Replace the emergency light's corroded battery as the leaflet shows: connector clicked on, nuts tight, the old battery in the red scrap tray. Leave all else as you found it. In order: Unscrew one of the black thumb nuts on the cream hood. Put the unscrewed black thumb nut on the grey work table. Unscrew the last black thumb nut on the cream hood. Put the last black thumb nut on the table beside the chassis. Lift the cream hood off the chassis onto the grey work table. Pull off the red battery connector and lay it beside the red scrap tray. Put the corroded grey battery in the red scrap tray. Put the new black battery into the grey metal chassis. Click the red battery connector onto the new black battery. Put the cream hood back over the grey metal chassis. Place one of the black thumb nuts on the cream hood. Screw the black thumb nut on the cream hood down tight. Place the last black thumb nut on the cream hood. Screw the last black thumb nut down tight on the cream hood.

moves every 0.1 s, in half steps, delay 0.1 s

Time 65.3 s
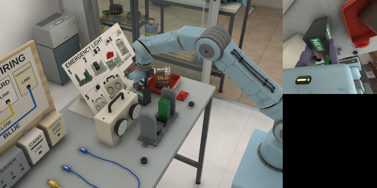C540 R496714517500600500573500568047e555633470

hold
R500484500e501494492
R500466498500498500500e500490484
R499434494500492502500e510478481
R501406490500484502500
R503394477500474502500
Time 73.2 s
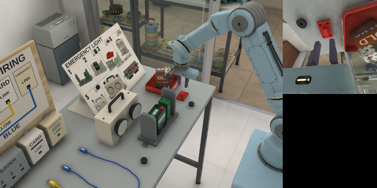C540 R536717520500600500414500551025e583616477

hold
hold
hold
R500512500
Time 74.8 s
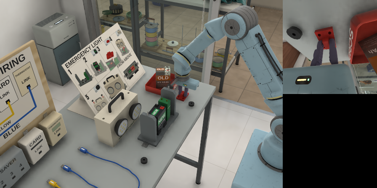C540 R538731519500600500414500551014e578621482

hold
hold
hold
hold
R500484500
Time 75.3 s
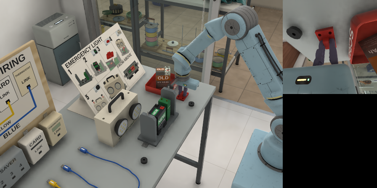C540 R538731520500600500414500551013e579621482

R500466498
R497440496
R495420493
R490406485
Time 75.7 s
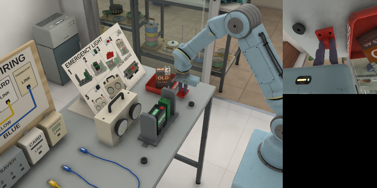C540 R538724519500600500414500551013e581618479

R485406476
R477410467500498500500
R472416459
R467422448
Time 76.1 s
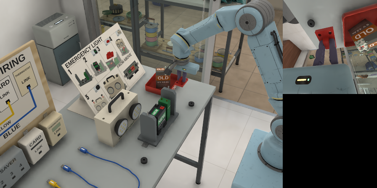C540 R535704514500600500414500551013e586610469

R462428440
R459438433e508486469
R456448429
R452456428498498500500
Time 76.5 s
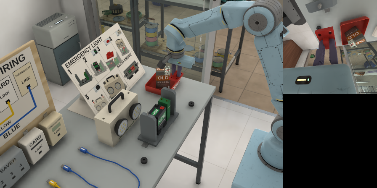C540 R527688502501600501414500551013e589606460

R449466422
R449490422
R454518425
R467552446
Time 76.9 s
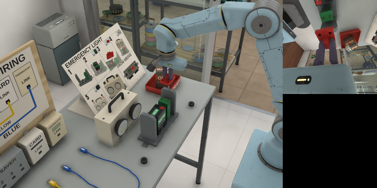C540 R516681485500600500413500550013e586605454

R480572470
R492564487
R497544494
R500518500
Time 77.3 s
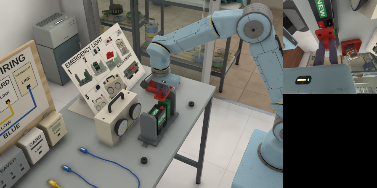C540 R511694477501600500413501550013e580608454

R500506500
hold
hold
R500510500
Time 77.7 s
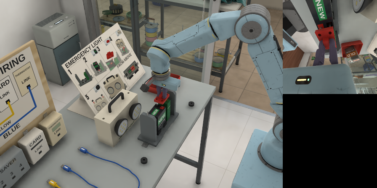C540 R511697477500600500413500550013e579608454

R502520500500502500500
R500522500
R500516500
R500514500
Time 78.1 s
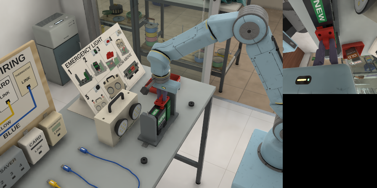C540 R511700477500600500414500551013e578609455

R500512500
R500512500
R500514500
R500514500
